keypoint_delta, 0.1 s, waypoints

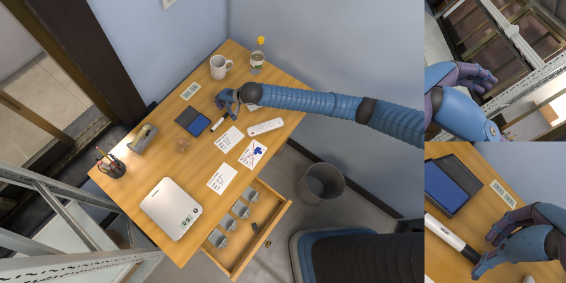R 26 984 561, 0 100 0, -76 0 65, 42, tips 15 13 144, 23 70 142, 6 70 142, -10 70 137. L -6 652 -242, -43 -17 89, 90 -4 43, 116, tips 15 27 139, 23 -111 142, 6 -111 142, -11 -111 137. Camera 1788, -4 92 38, 100 4 0

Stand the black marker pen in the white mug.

R500528501488499510509499490t500508500i500492500m500492500r500492500 L500500500501500499501500499
